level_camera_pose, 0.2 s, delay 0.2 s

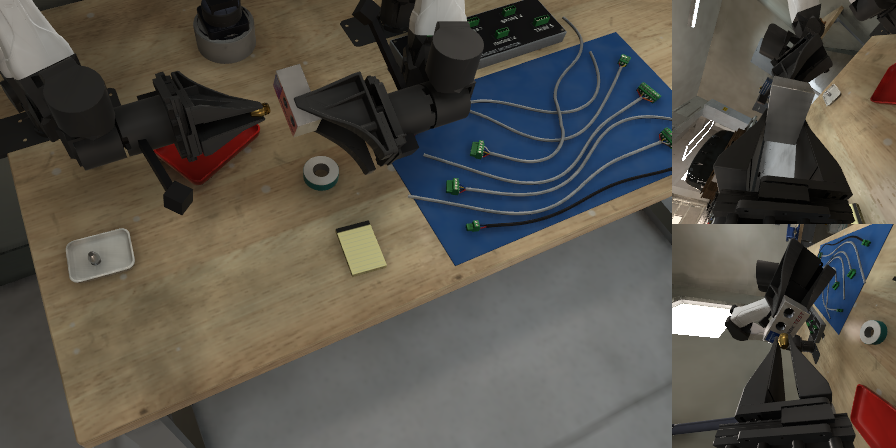R -71 531 451, 90 3 43, 12 94 -32, 13. L -16 536 468, -91 -2 -41, -17 93 33, 40. Camera 1540, 4 86 50, 100 -4 0
R482633363590503543512594468013 L496634367409498459483593533040

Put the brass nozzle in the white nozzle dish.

R470634354596509527494599489003 L496634367409498459483593533030
